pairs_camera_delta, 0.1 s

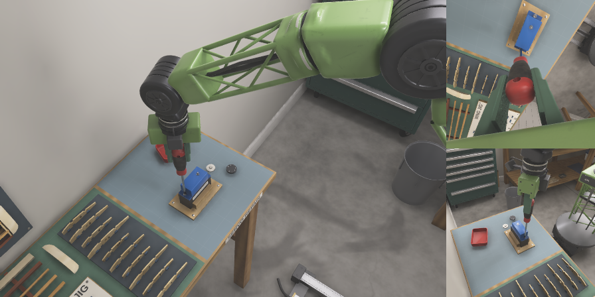R -105 25 994, 0 61 79, 100 -5 3, 31. Base. Camera 1886, -1 -62 -79

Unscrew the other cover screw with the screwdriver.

position x=+1 y=+1 z=+2 rotation rx=-0.2 ry=-12.6 rz=-16.1 grip=-31 | base forward=+0 left=+0 turn_left=+0.0
